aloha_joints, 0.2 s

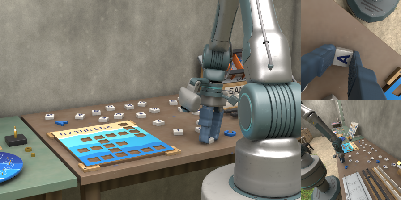R joints 33 27 124 13 37 -49, 393 -199 16, -2 17 -98, -9 98 17, 29. Torso joints 96. Base. Camera -559 899 528, 71 -65 -26, -68 -74 0
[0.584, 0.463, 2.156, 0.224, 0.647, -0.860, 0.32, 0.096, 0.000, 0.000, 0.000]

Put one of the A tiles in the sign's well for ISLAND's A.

[0.582, 0.433, 2.148, 0.212, 0.685, -0.853, 0.00, 0.096, 0.000, 0.000, 0.000]
